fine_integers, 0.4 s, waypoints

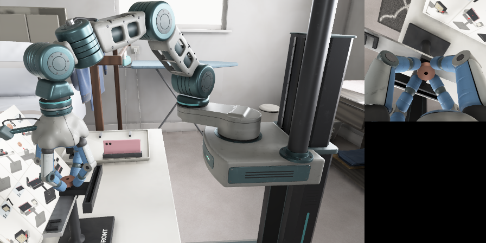R 530 263 195, 0 0 -100, -28 -96 0, 28, tips 0 -24 155, 25 0 156, 0 24 157, -23 0 155. Base. Camera 324 803 533, -9 -93 -35, -100 9 2
53021,26319,19489,31086,-4482,-42,2843,0,-2374,15515,2512,0,15578,0,2368,15669,-2264,0,15523,0,0,0

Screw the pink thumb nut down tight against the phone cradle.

53077,26377,19493,30032,9265,15,1341,0,-2345,15514,2417,0,15535,0,1975,15459,-2178,0,15466,2,1,0
